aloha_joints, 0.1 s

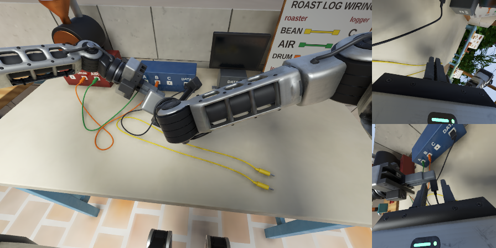R joints 90 6 -107 111 -158 73 142, 450 117 106, 77 38 -51, 1 -81 -58, 33. L joints 86 53 -100 89 -36 53 11, 483 125 104, 0 -82 -57, -1 -57 82, 3. Torso joints 397. Base. Head 5 50. Camera 117 7 416, 64 6 -77, 10 -100 0
[1.509, 0.920, -1.737, 1.552, -0.636, 0.928, 0.190, 0.03, 1.571, 0.098, -1.871, 1.937, -2.761, 1.283, 2.474, 0.30, 0.397, 0.000, 0.000, 0.000, 0.095, 0.872]

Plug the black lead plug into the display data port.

[1.509, 0.919, -1.737, 1.551, -0.636, 0.928, 0.190, 0.00, 1.571, 0.098, -1.871, 1.936, -2.761, 1.282, 2.474, 0.00, 0.397, 0.000, 0.000, 0.000, 0.095, 0.872]
